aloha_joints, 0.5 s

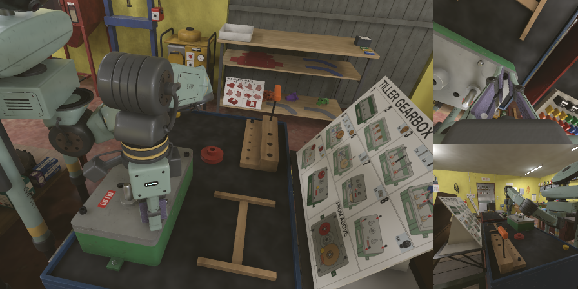R joints -1 112 64 97 63 112 60, 491 -351 109, 0 0 -100, 24 -97 -1, 9. Torso joints 600. Base. Camera 558 -651 480, 9 81 -58, 100 -7 6
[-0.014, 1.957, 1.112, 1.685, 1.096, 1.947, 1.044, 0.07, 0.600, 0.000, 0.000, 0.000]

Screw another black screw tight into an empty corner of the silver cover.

[-0.006, 1.939, 1.102, 1.695, 1.114, 1.960, 2.252, 0.00, 0.600, 0.000, 0.000, 0.000]
